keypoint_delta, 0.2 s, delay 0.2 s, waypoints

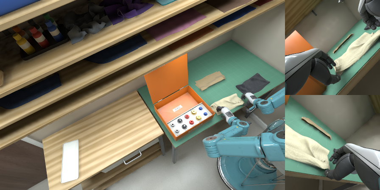R 592 1147 619, -2 98 22, -4 -22 97, 32, tips 15 23 124, 21 70 125, 4 70 125. L 403 1142 531, -14 91 39, 31 41 -86, 31, tips 15 -24 124, 21 -70 126, 4 -70 125. Base. Camera 1178, -13 83 55, 99 16 0

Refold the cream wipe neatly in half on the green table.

R512487497502502485489504494t500500501i500500500m500500501 L501487497508505476501510486t500500501i500500500m500501500 B500499500
